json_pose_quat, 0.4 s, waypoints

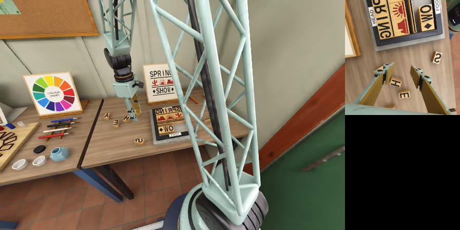R 639 103 84, -1 -2 -100, -81 58 0, 62. Base. Head -29 43. Camera 52 169 584, 64 -36 -68, -49 -87 0
{"arm": {"position": [0.639, 0.103, 0.084], "rotation": [0.010, 0.457, -0.889, 0.005], "gripper": 0.062}, "base": [0.000, 0.000, 0.000], "head": [-0.514, 0.750]}

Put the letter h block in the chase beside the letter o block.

{"arm": {"position": [0.696, 0.153, 0.078], "rotation": [-0.001, 0.398, -0.917, -0.001]}, "head": [-0.512, 0.751]}
